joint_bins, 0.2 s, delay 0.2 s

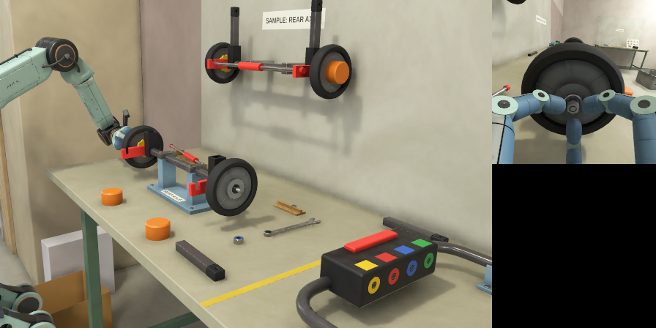R joints -18 45 94 -76 102 -93, 470 -80 98, 0 -100 0, -91 0 -41, 22, tips 0 -19 133, 16 9 133, -17 9 133. Torso joints 157. Base. Camera -106 -1440 422, 58 78 -25, 81 -59 2

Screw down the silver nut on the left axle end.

128 128 128 128 128 120 15 128 130 128 127 127 128 129 127 128 128 128 128 128
